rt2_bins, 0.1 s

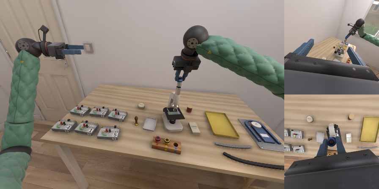R 744 -18 336, 34 11 -93, 32 -95 0, 27. L 672 498 467, 54 -84 -7, -84 -54 -2, 110. Camera 149 27 575, 83 22 -52, 26 -97 0

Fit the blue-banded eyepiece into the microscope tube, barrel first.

0 128 129 126 128 128 128 255 128 128 128 128 128 128 0
